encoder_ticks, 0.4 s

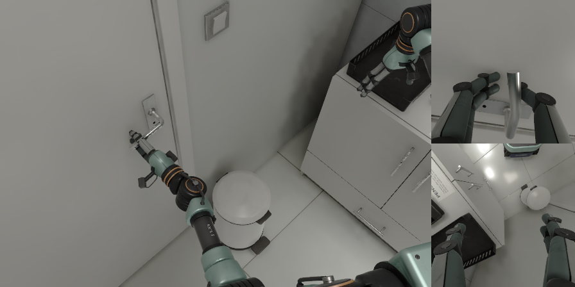R joints 54 0 56 0 -110 -90, 656 -237 1042, 0 0 -100, 0 100 0, 126, tips 0 -75 146, 12 74 147, -12 74 147. L joints 14 17 66 -95 -24 -57, 685 488 992, 88 48 0, -8 14 99, 13, tips 0 17 146, 12 -13 147, -12 -13 147. Torso joints 813. Camera 35 414 1931, 52 -12 -84, -24 -97 -1
2662,2048,2688,2047,795,1024,126,0,-75,146,12,74,147,-12,74,147,2209,2238,2798,964,1778,1396,13,0,17,146,12,-13,147,-12,-13,147,813

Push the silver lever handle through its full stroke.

2663,2048,2685,2047,796,1024,126,0,-75,146,12,74,147,-12,74,147,2243,2207,2702,796,1759,1733,6,0,17,146,12,-5,147,-12,-5,147,812
